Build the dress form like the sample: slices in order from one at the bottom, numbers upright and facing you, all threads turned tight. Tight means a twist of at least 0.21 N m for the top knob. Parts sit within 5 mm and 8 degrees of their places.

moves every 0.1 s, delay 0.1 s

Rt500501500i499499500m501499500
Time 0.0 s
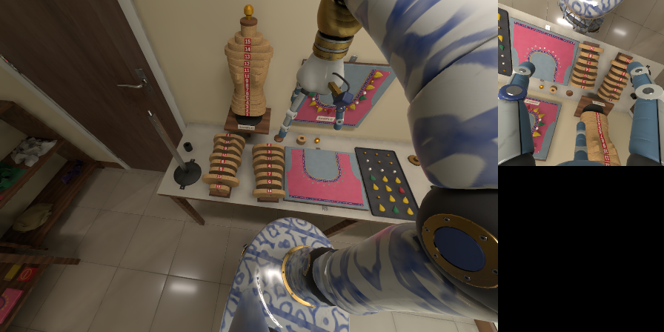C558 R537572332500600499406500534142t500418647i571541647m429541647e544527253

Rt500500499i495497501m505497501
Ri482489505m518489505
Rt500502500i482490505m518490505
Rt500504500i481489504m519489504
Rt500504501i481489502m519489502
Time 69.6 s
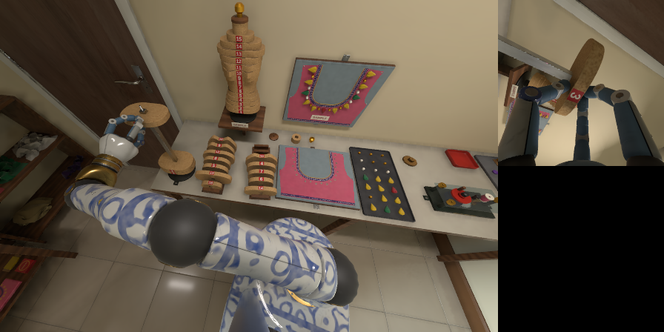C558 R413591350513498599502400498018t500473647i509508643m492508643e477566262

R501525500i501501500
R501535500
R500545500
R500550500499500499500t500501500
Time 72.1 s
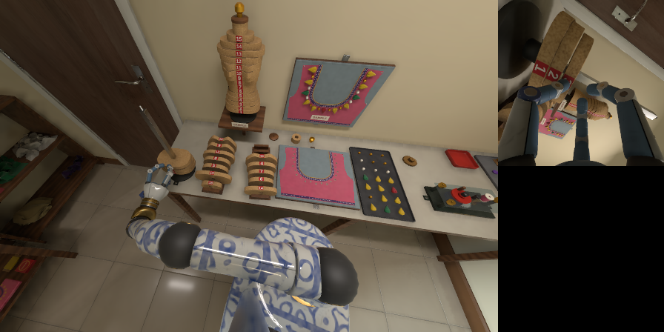C558 R412652343514500599500400500026t500471647i515510644m487510644e464601261

R520490494490500499500t500503500i505502502m494502502
R529485496486501499500i505502502m494502502
R534482497483501499500i504501501m495501501e524440510
R537482497482501499500m497501501e530441513
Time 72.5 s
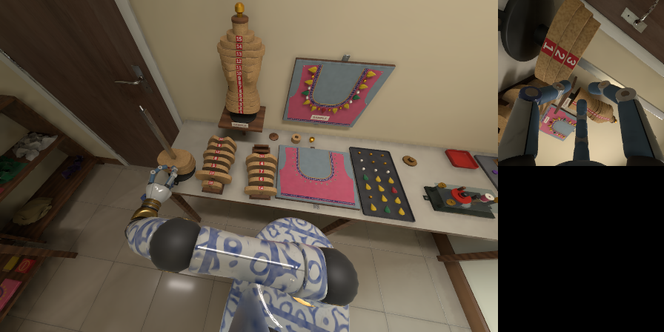C558 R420649340513514598499401514030t500474647i519512646m482512646e468584261

R539483499481501499500
R539483500481501499500
R540484502481502499500i501501501
R541485504481502500500
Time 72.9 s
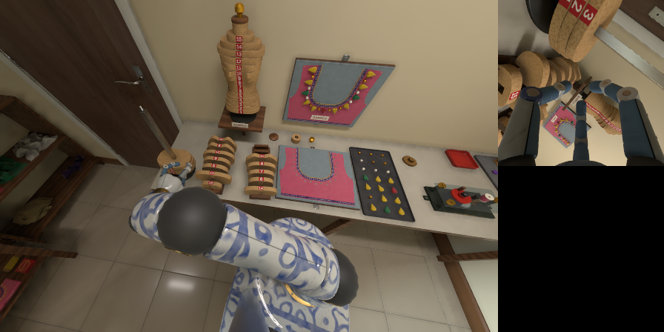C558 R436642339513539591497408540033t500475647i521512646m479513647e483559266

R542486505481502500500
R543487506481502500500
R544489508481502500500
R544492510481502501500
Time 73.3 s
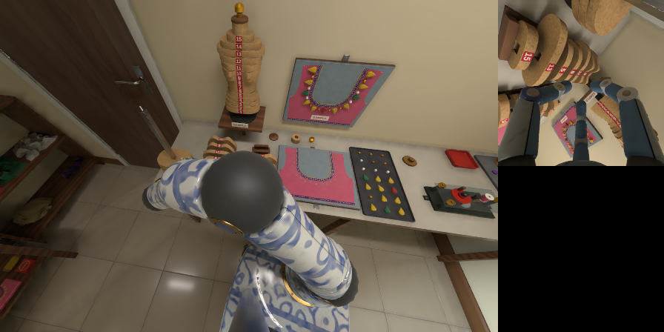C558 R454637340515563577498423564034t500475647i522513647m479513647e502544270

R545494511481502501500
R545497512481501502500
R545501513482501503500
R545504513482501503500
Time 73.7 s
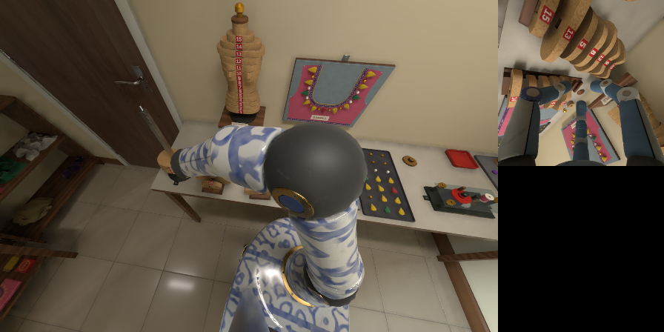C558 R474635343514582556500444583034t500475647i522513647m479513647e519536272

R543508513482501503500
R544511514482501504500
R544515514482501504500
R543517514482500504500
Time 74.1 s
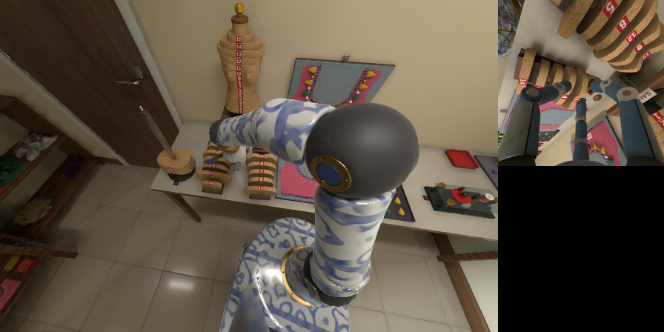C558 R493639348510594532504468595034t500475647i522513647m479513647e530534277

R540517514484500505500
R537516513486500505500
R529512510489500504500
R519508506492500502500
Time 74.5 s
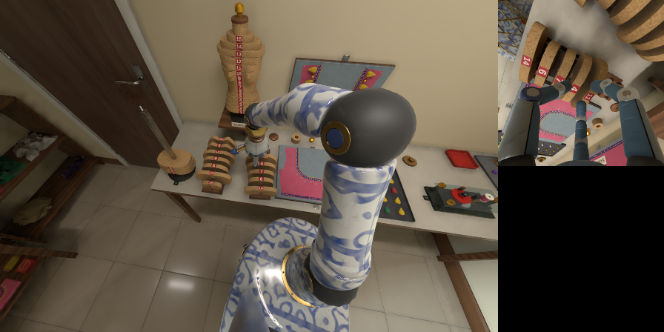C558 R511647354502600507506493600034t500475647i522513647m479513647e538538288

R510504502
hold
R500500500500500500500
hold
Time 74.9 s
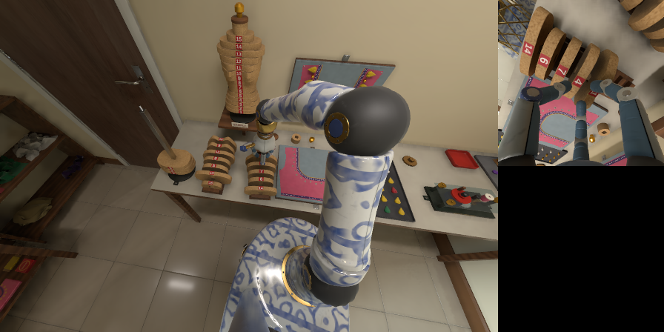C558 R516649355500600500506500600034t500475647i522513647m479513647e540540292

hold
hold
hold
R500502500
R500504500
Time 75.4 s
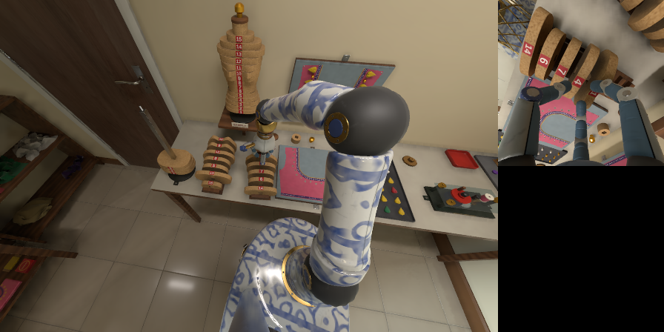C558 R516649355500600500506500600034t500475647i522513647m479513647e541540293

R499505499
R499506499
R500506499
R500505500
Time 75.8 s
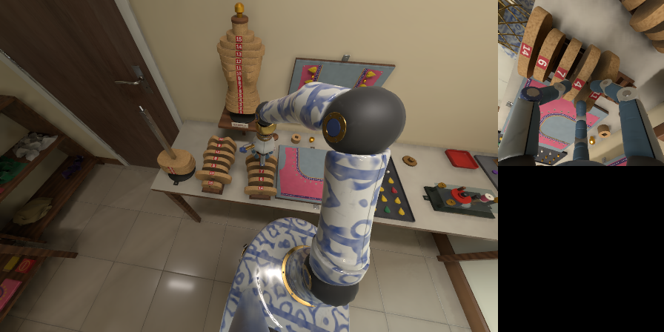C558 R516651355500600500506500600034t500475647i522513647m479513647e540541294

R500505499
R500506499
R500506500
R500505500
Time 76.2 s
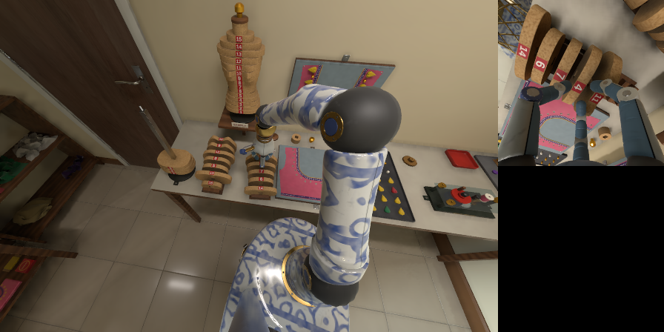C558 R516654355500600500506500600034t500475647i522513647m479513647e540542295

R500505500
R500505500
R500505502
R500505502
